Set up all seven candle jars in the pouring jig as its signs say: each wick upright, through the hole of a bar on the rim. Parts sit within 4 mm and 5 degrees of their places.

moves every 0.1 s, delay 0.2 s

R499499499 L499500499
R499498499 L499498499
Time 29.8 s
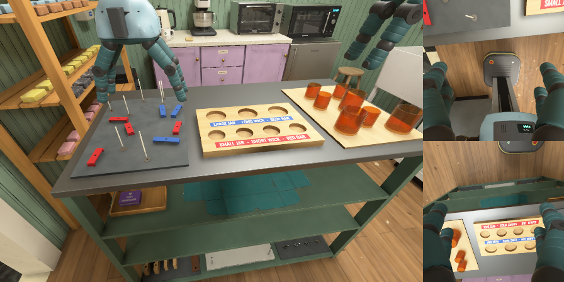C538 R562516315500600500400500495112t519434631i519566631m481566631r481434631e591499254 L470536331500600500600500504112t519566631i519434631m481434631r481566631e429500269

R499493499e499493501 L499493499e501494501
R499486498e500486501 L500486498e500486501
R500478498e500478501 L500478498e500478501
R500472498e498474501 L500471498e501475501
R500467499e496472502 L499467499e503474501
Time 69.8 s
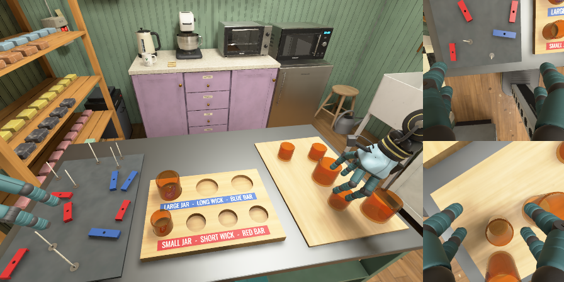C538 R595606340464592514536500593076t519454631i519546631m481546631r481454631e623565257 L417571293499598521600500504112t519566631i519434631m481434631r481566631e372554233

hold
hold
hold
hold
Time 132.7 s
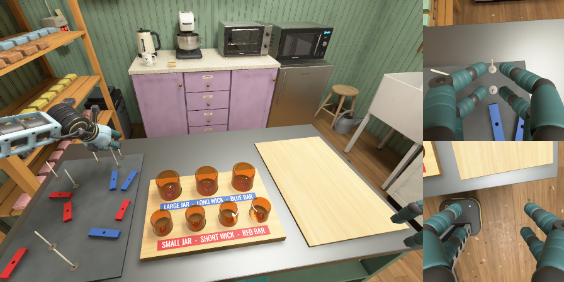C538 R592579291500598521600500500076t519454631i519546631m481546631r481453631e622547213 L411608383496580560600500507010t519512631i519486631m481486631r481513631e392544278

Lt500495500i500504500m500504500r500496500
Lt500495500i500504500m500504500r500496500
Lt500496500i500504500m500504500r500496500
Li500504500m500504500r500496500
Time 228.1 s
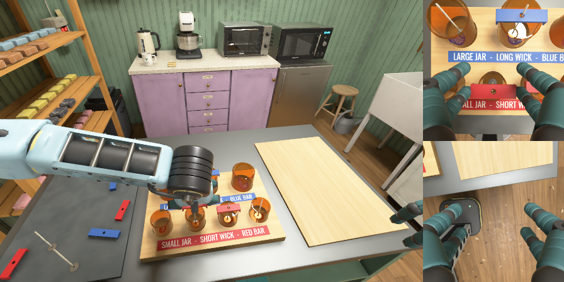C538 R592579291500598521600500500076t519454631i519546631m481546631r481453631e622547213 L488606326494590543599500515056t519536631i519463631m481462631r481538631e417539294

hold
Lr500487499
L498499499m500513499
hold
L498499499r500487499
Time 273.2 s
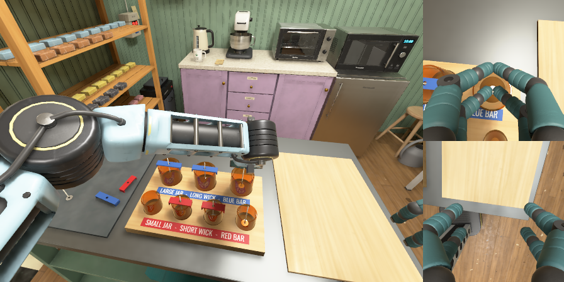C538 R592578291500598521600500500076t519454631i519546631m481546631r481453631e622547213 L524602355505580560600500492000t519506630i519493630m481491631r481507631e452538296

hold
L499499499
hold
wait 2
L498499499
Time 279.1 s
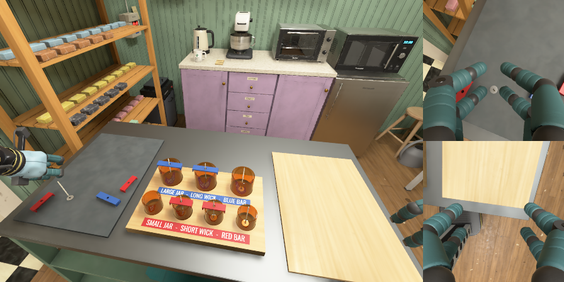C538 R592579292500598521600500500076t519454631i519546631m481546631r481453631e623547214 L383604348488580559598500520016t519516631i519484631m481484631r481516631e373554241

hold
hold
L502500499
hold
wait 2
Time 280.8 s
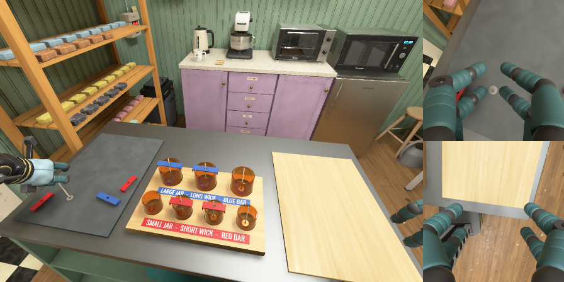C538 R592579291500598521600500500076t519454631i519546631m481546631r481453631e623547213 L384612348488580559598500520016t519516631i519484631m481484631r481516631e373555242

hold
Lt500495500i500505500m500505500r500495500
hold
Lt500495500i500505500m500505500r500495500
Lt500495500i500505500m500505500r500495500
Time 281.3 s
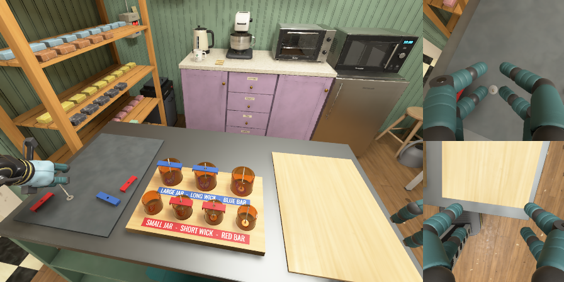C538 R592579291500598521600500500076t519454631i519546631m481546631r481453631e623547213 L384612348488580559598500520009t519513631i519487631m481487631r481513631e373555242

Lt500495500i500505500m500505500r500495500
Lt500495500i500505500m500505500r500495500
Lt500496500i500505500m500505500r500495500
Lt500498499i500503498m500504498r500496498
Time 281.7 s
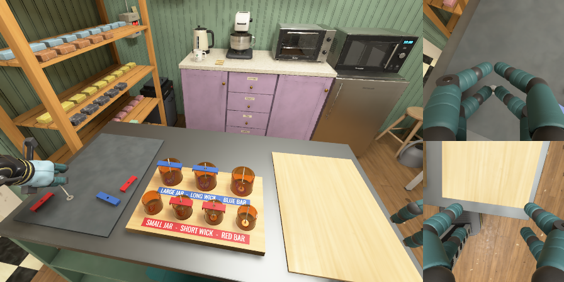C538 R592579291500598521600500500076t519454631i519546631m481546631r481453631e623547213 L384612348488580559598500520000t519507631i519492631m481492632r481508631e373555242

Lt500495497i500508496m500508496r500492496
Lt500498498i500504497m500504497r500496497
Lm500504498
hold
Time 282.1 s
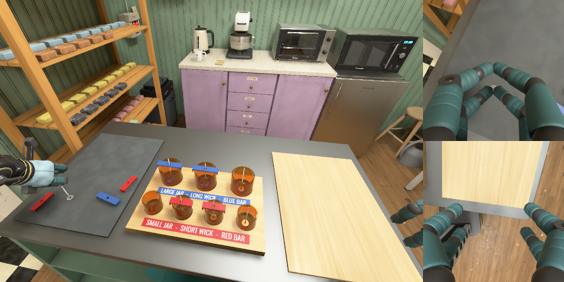C538 R592579291500598521600500500076t519454631i519546631m481546631r481453631e623547213 L384612348488580559598500520000t519506631i519493631m481492631r481507631e373555242

hold
L507492498
L515484497i500503499
L529477495500499500500
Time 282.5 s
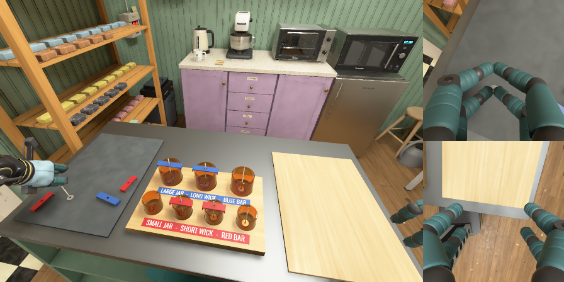C538 R592579291500598521600500500076t519454631i519546631m481546631r481453631e623547213 L384612348488580559598500520000t519506630i519493630m481492631r481508630e373555242

L541474493
L553473491500499500500
L559473490500499500500
L562474490
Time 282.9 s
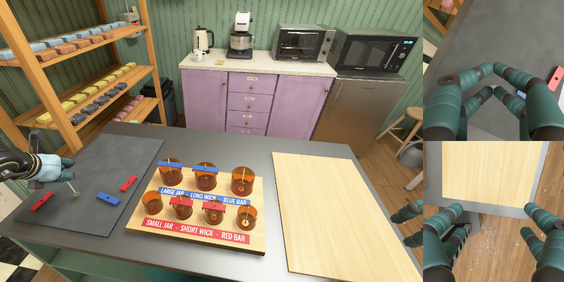C538 R592579291500598521600500500076t519454631i519546631m481546631r481453631e623547214 L397603346487580559598500521000t519506630i519493630m481492631r481508630e373553244

L562474490500499500500e510479528
L562475490e513475531
L562474490500499500500
L562475489
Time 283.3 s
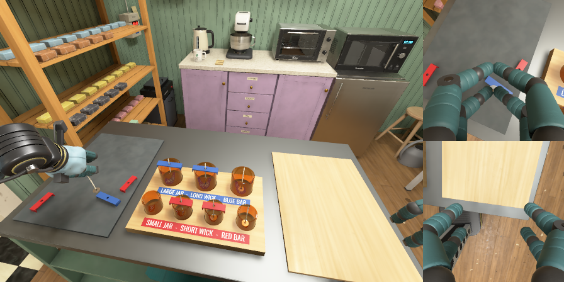C538 R592579291500598521600500500076t519454631i519546631m481546631r481453631e623547214 L418594343486580559597501522000t519506630i519493630m481492631r481508630e376546253

L563476490500499499500
L564482489
L562491490500499499500e536474539
L551512491
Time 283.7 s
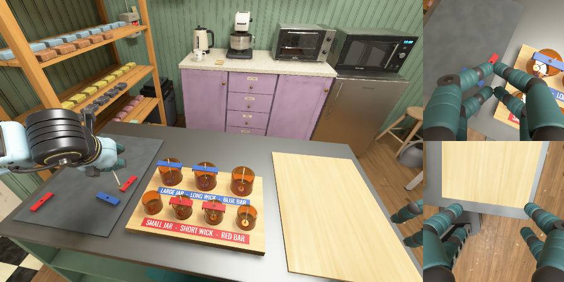C538 R592579291500598521600500500076t519454631i519546631m481546631r481453631e622547214 L440586340485580559597500524000t519506630i519493630m481492631r481508630e384537266

L536533494500499500500
L519547496
L506549497
L500541498
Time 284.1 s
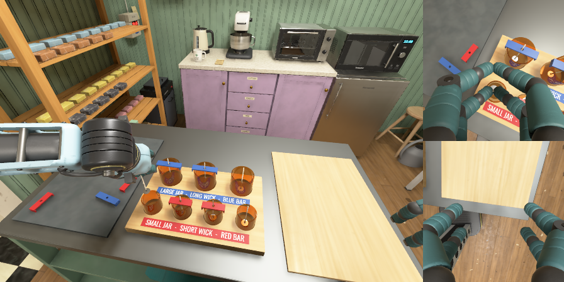C538 R592579291500598521600500500076t519454631i519546631m481546631r481453631e622547213 L454594338484580558597501525000t519506630i519493630m481492631r481508630e393535277

L499531498
L499518498
hold
L499502499
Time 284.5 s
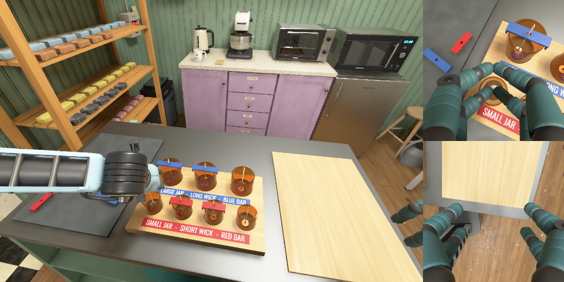C538 R592578291500598521600500500076t519454631i519546631m481546631r481453631e622547213 L455606337485580558597500525000t519506630i519493630m481492631r481508630e395540280

hold
hold
hold
hold
hold
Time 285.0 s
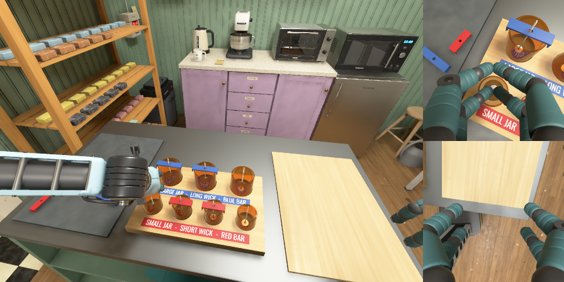C538 R592579291500598521600500500076t519454631i519546631m481546631r481453631e622547213 L455607337485580558597500525000t519506630i519493630m481492631r481508630e395540280

L498499499
hold
hold
L499500499
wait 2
L500503498
L500505497
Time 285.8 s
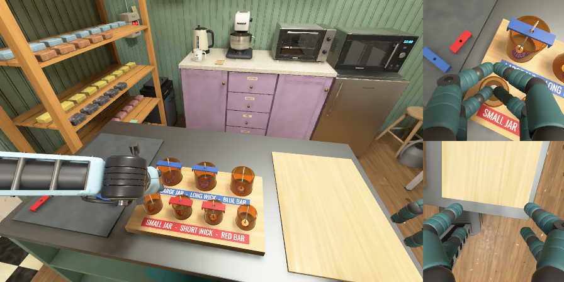C538 R592579291500598521600500500076t519454631i519546631m481546631r481453631e622547213 L454607337485580558597500525000t519506630i519493630m481492631r481508630e394540280

L500507497
L500507498
L500505498
hold
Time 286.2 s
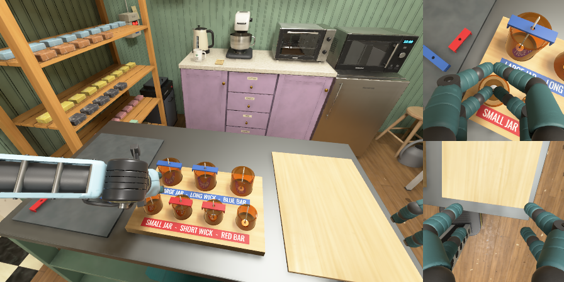C538 R592579291500598521600500500076t519454631i519546631m481546631r481453631e622547213 L455609337485580558597500525000t519506630i519493630m481492631r481508630e395541281

hold
hold
Li500503499
Lt500510502i500492502m500492501r500508502
Lt500530503i500470503m500471503r500529503
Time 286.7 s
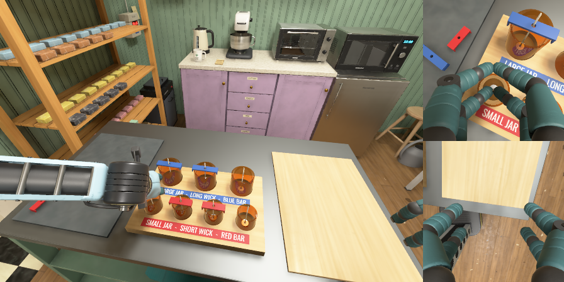C538 R592579291500598521600500500076t519454631i519546631m481546631r481453631e622547213 L455610337485580558597500525000t519506630i519493630m481492631r481508630e395541281

Lt500542501i500457501m500457501r500543501
Lt500535499i500462499m500463499r500537499
Lt500520497
hold
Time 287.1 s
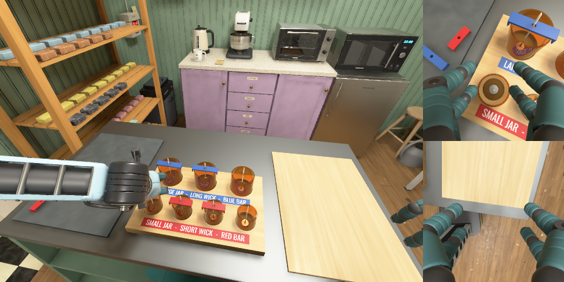C538 R592579291500598521600500500076t519454631i519546631m481546631r481453631e622547213 L455610337485580558597500525071t519545633i519457633m481457633r481543633e395541281

Lt500503499
L499498499
L499489499e499492497
L498478499
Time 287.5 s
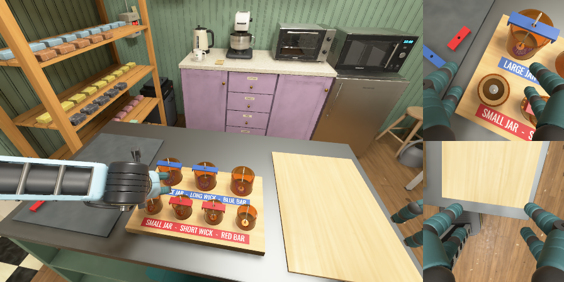C538 R592579291500598521600500500076t519454631i519546631m481546631r481453631e622547213 L455610337485580558597500525089t519553631i519447631m481448631r481552631e395541281

L491468501499503499500
L482466504498507499500
L468480507496513499500
L458498510495518499500
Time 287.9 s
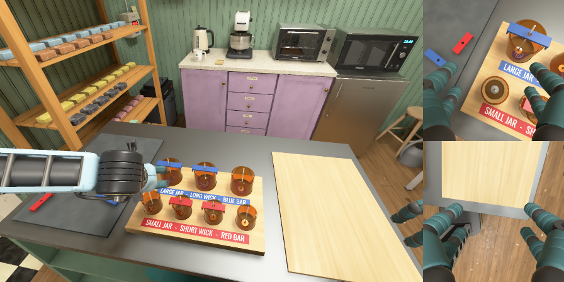C538 R592579291500598521600500500076t519454631i519546631m481546631r481453631e622547213 L452601337487581558598500522090t519553631i519447631m481447631r481552631e391538276

L452516511494521500500
L451524512494523500500
L453528511493523501500
L455529511493523501500
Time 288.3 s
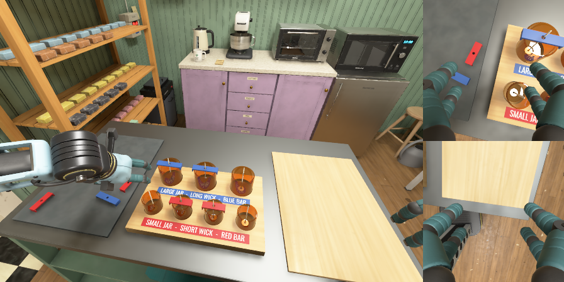C538 R592578291500598521600500500076t519454631i519546631m481546631r481453631e623547213 L438603341501585553600500499090t519553631i519447631m481447631r481552631e381544263

L458529511494522501500e492510486
L461529510495520501500
L469526507496516502500
L478522504497512502500
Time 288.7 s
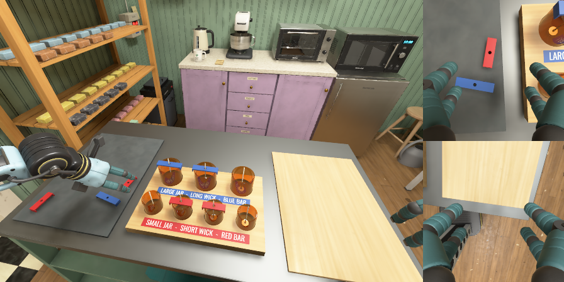C538 R592579291500598521600500500076t519454631i519546631m481546631r481453631e622547213 L423614345514589544596499472090t519553631i519447631m481447631r481552631e377549257

L489513502
L496506500500503501500
hold
hold
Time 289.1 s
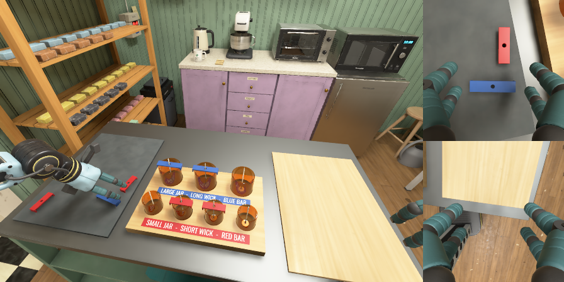C538 R592579291500598521600500500076t519454631i519546631m481546631r481453631e622547213 L418620346517590540593500462090t519553631i519447631m481447631r481552631e377550257

hold
hold
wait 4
L501507499
L501514500
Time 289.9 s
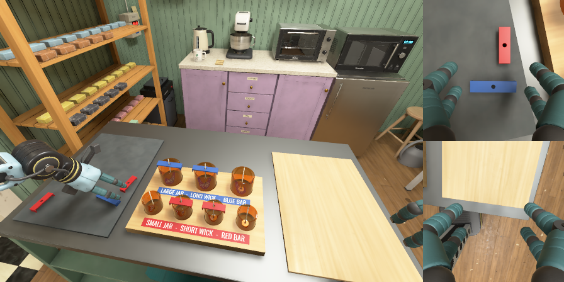C538 R592579291500598521600500500076t519454631i519546631m481546631r481453631e622547213 L418620346516590541593500462090t519553631i519447631m481447631r481552631e377550257

L500519499
L500519499
L500516499
L500512499
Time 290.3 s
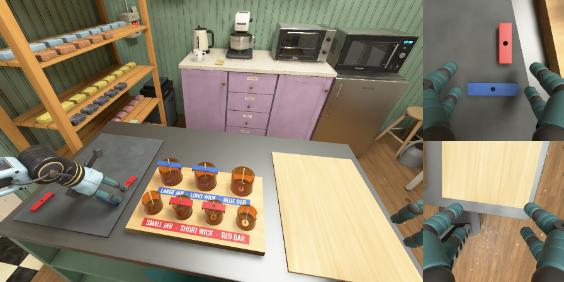C538 R592579291500598521600500500076t519454631i519546631m481546631r481453631e622547213 L418626346516590540593500462090t519553631i519447631m481447631r481552631e378552259

Le500506501
hold
L500500499
hold
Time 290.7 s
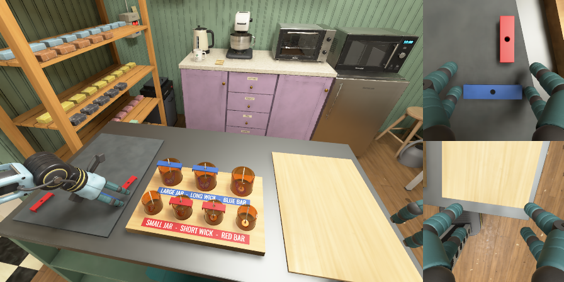C538 R592579291500598521600500500076t519454631i519546631m481546631r481453631e622547213 L418629347516590541593500462090t519553631i519447631m481447631r481552631e378553259

hold
Lt500494500i500504500m500504500r500496500
hold
Lt500495500i500504500m500504500r500496500
Lt500497500i500504500m500504500r500496500
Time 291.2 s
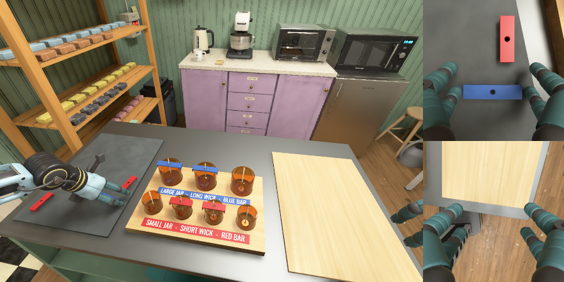C538 R592579291500598521600500500076t519454631i519546631m481546631r481453631e622547213 L418629347516590541593500462085t519550631i519448631m481449631r481551631e378553259

Li500504500m500504500r500496500
Lt500492500i500510500m500510500r500490500
Lt500485499i500521499m500522499r500477499
Lt500501500i500500499m500502500r500498500
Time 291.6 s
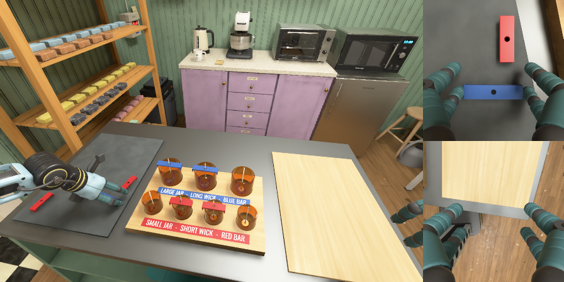C538 R592579291500598521600500500076t519454631i519546631m481546631r481453631e622547213 L418629347516590541593500462076t519546631i519453631m481452631r481548631e378553259

L500494499i500494500r500498500
L500484499i500490500m500502500
L505471500r500497500
L513461500500499500500m500504500r500496500
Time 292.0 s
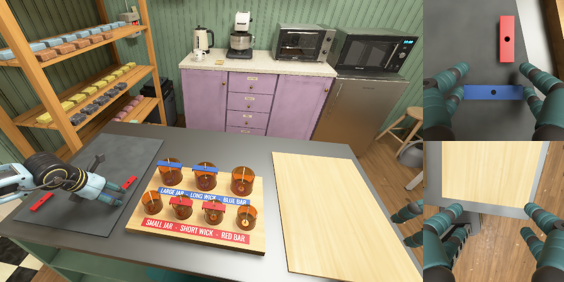C538 R592579291500598521600500500076t519454631i519546631m481546631r481453631e622547213 L418628347516590541593500462070t519544631i519458631m481452631r481548631e377553259

L528458501500498500500
L543462503500497500500r500495500
L556470504500496500500m500505500e517480528
L563479505500496500500r500494500
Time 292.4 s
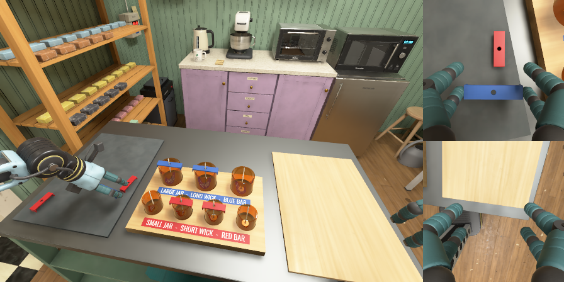C538 R592579291500598521600500500076t519454631i519546631m481546631r481453631e623547214 L426614347516590541593500464074t519545631i519455631m481452631r481548631e379550261

L566485505500496500500r500494501
L567488504500497499500m500506501
L567488504500497499500
L566488504500497499500m500507501r500493501
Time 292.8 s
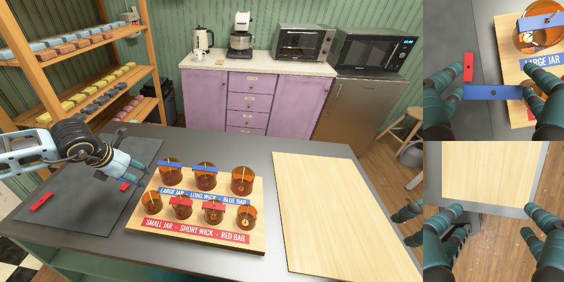C538 R592578291500598521600500500076t519454631i519546631m481546631r481453631e622547213 L445608349513590541595501468074t519545631i519455631m481452631r481547631e388543273

L566488505500496500500r500493500e546486536
L566489505501496500500m500508500e550487533
L566489505501496500500e552489529
L566489504501497499500r500492500e553493525
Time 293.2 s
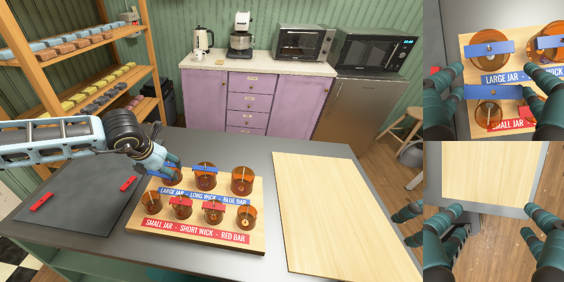C538 R592579291500598521600500500076t519454631i519546631m481546631r481453631e622547213 L469604351512590541596500473074t519545631i519455631m481452631r481547631e403539286

L565488504500497499500m500508500
L565488504500497499500m500509500
L565488504501496499500r500491500
L565490504501496499500
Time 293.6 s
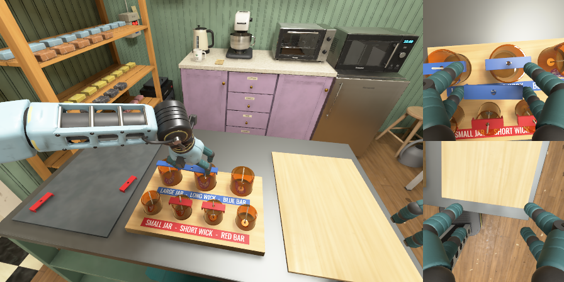C538 R592579291500598521600500500076t519454631i519546631m481546631r481453631e622547213 L491600353510590542597500477074t519545631i519455631m481453631r481547631e423536295

L562493504501496499500
L555498504m500510500r500490500
L543504503501498499500
L528511502
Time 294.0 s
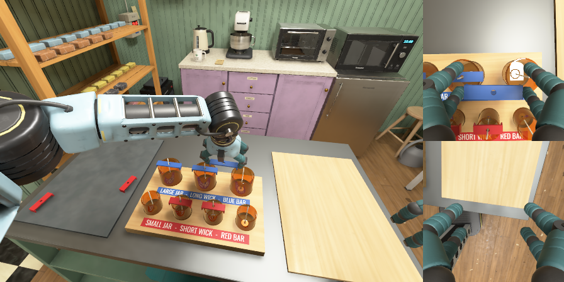C538 R592579291500598521600500500076t519454631i519546631m481546631r481453631e622547213 L516598355508590542598500482074t519545631i519455631m481453631r481547631e444538297

L515512501r500489500
L505509501501500500500m500511500
hold
hold
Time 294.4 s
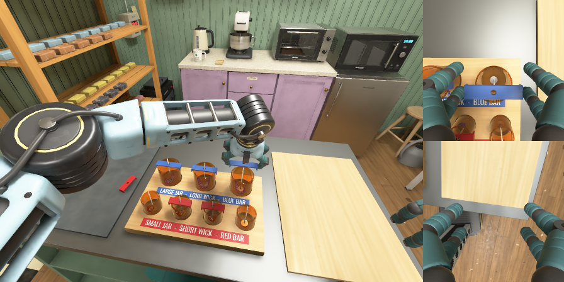C538 R592579291500598521600500500076t519454631i519546631m481546631r481453631e622547213 L524601356507590543599500483074t519545631i519455631m481453631r481547631e453542297

Lr500488500
Lm500512501
hold
Lr500488501
L497498499m500513500r500487501
hold
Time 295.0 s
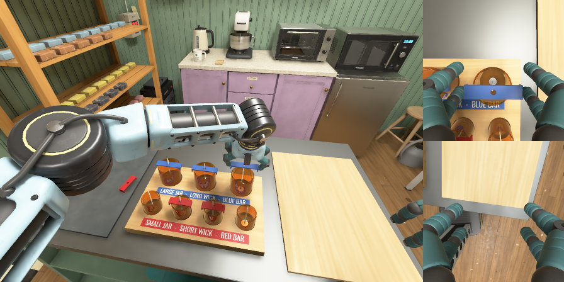C538 R592579291500598521600500500076t519454631i519546631m481546631r481453631e622547213 L524602356507590543599500483074t519545631i519455631m481453631r481547631e453542297

hold
Lm500513500
Lr500486500
Lm500514500
hold
L499500498
L499501498m500514499r500485499
L499502498
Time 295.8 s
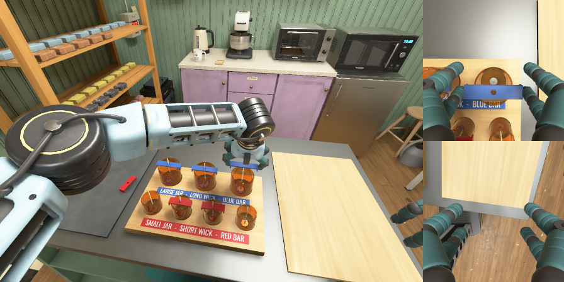C538 R592579291500598521600500500076t519454631i519546631m481546631r481453631e622547213 L524601356507590543599500483074t519545631i519455631m481453631r481547631e452542297

L499503498m500515499
L499504498
L499506499r500485500
L499508499
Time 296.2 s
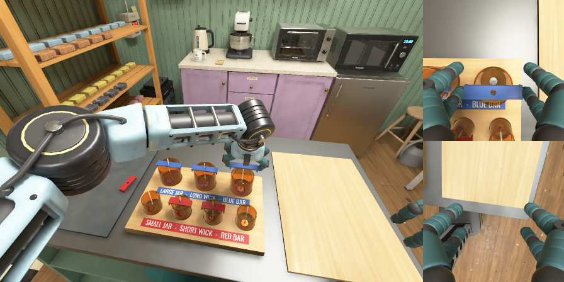C538 R592579291500598521600500500076t519454631i519546631m481546631r481453631e622547213 L524603356507590543599500483074t519545631i519455631m481453631r481547631e452542297

L499510499m500516500r500484500
L499512499
L498513499
L498513499
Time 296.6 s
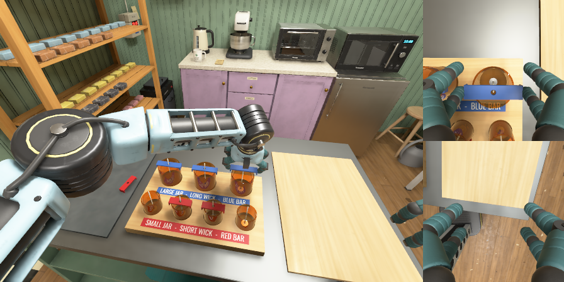C538 R592579291500598521600500500076t519454631i519546631m481546631r481453631e622547213 L524606356507590543599500483074t519545631i519455631m481453631r481547631e453544297

L499511499r500483500
L499509499m500517500
hold
hold
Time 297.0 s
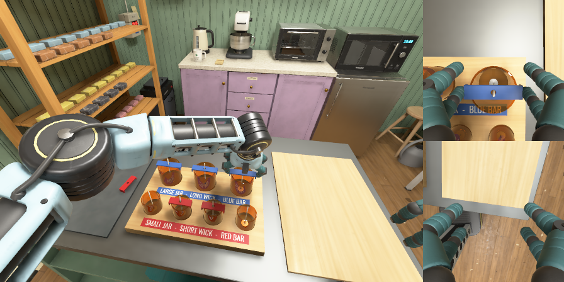C538 R592579291500598521600500500076t519454631i519546631m481546631r481453631e622547213 L524610356507590543599500483074t519545631i519455631m481453631r481547631e453546298

hold
Lm500518500r500482500
hold
Lt500506500i500494500m500512501r500488501
Lt500511500i500489500m500506503r500494502
Lm500504503r500496503
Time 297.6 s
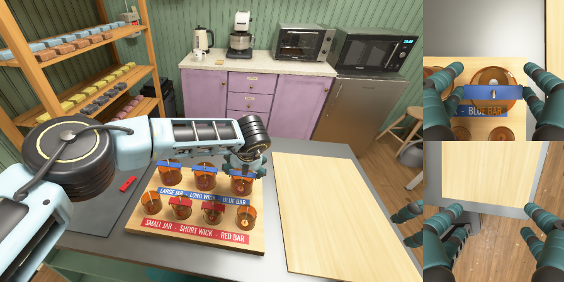C538 R592579291500598521600500500076t519454631i519546631m481546631r481453631e622547213 L524611356507590543599500483076t519547631i519454631m481453631r481547631e453546298

Lm500503502r500497502
Lm500501501r500499501
Lm500500501r500500501
Lm500498500r500502500
L499500499m500497500r500503500
